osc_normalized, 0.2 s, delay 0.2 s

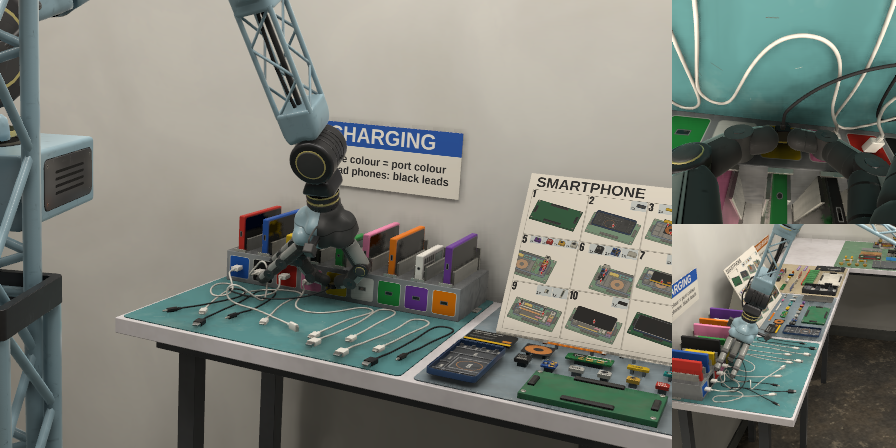R 757 -359 37, 37 -8 -92, 24 97 1, 8, tips 0 -18 159, 30 127 155, 0 13 161, -30 127 155. Camera -938 -542 495, 97 10 -20, 12 -99 5

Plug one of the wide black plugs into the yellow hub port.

[0.000, 0.001, 0.000, 0.006, -0.004, 0.004, 1.00, 0.000, 0.000, 0.000, 0.000, 0.000, 0.000, 0.000, 0.000, 0.000, 0.000, 0.026, -0.027]
